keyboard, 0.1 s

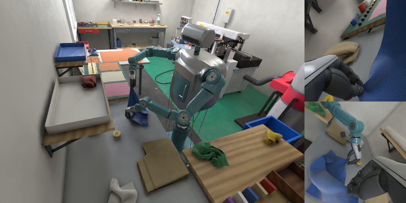R -120 653 1087, 0 100 -7, -5 -7 -100, 0, tips 14 41 125, 21 46 124, 5 53 127. L -113 799 846, -5 100 1, 98 5 -19, 0, tips 15 -38 125, 21 -52 126, 4 -50 125. Base. Camera 860, 4 59 80, 100 -7 0

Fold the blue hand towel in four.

R> a2 r3 s3 L> d1 r9 s4 q1
